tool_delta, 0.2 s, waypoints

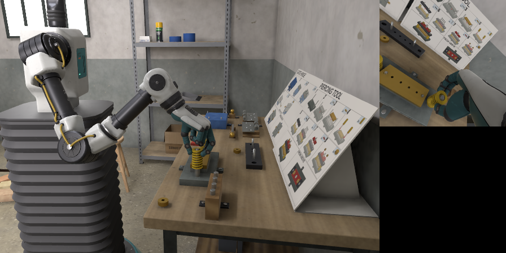R 18 308 797, 0 100 0, 99 1 -16, 23, tips 15 28 125, 24 66 125, 6 66 125, -10 43 56, -22 42 51. Base. Camera 411, 0 28 96, 100 1 0

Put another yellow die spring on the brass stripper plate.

R500500522500500498486t502518495i498490497m500492497r500500500l501499501 B500500500
